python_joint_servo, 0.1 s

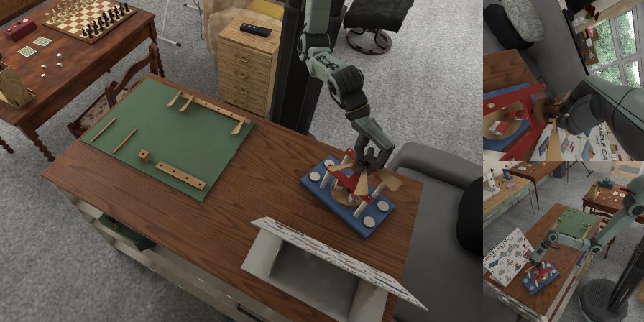R joints -26 20 97 25 -74 -68, 626 353 1104, 48 5 -88, 4 100 8, 0, tips 20 45 149, 22 67 150, 8 53 79, -13 51 70. Torso joints 835. Base. Camera 1226 194 1851, -53 -20 -82, -38 92 2
arm.servo_j([-0.449, 0.358, 1.688, 0.432, -1.293, -1.183])
arm.gripper.move(0.000)
arm.move_thumb(0.020, 0.045, 0.149)
arm.move_index(0.022, 0.067, 0.150)
arm.move_middle(0.008, 0.053, 0.079)
arm.move_ring(-0.013, 0.051, 0.070)
torso.move(0.835)
base.move(0.000, 0.000, 0.000)

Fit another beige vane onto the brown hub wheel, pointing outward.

arm.servo_j([-0.449, 0.353, 1.695, 0.433, -1.287, -1.186])
arm.move_thumb(0.021, 0.049, 0.148)
arm.move_index(0.022, 0.063, 0.149)
arm.move_middle(0.008, 0.054, 0.079)
